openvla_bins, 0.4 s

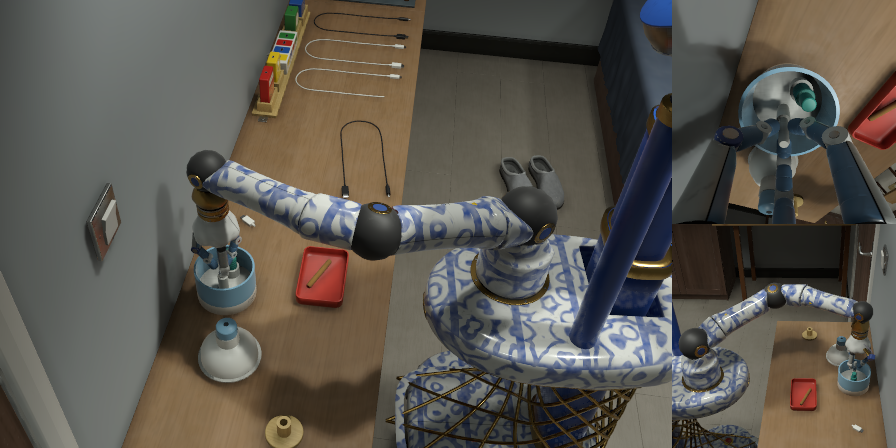R -232 82 1531, -1 70 71, 98 15 -13, 13, tips 0 -14 146, 12 6 146, -13 7 146. Base. Camera 1257, 2 -70 -71

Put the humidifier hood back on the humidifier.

128 126 126 128 128 128 47 128 124 128 130 130 128 125 129 128 128 128 128
